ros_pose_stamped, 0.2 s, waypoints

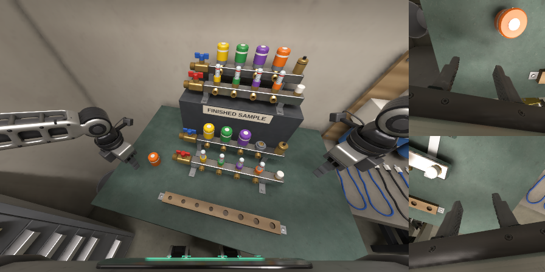R 300 -360 959, 0 0 -100, 39 -92 0, 50. L 368 279 878, 0 0 -100, -49 -87 0, 57. Base. Head 0 50. Camera 116 0 1332, 64 0 -77, 0 -100 0
right_pose: {position: {x: 0.3003, y: -0.3601, z: 0.9592}, orientation: {x: -0.980, y: -0.198, z: -0.002, w: 0.002}}
right_gripper: {position: 0.0499}
left_pose: {position: {x: 0.3685, y: 0.2795, z: 0.8784}, orientation: {x: -0.968, y: 0.251, z: 0.000, w: 0.001}}
left_gripper: {position: 0.0570}
base: {forward: 0.0000, left: 0.0000, turn_left: 0.000}
head: {pan: 0.000, tilt: 0.874}

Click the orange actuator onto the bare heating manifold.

right_pose: {position: {x: 0.2943, y: -0.3721, z: 0.9512}, orientation: {x: -0.983, y: -0.185, z: -0.002, w: 0.002}}
left_pose: {position: {x: 0.3688, y: 0.2796, z: 0.8781}, orientation: {x: -0.968, y: 0.251, z: 0.000, w: 0.001}}
head: {pan: -0.001, tilt: 0.871}
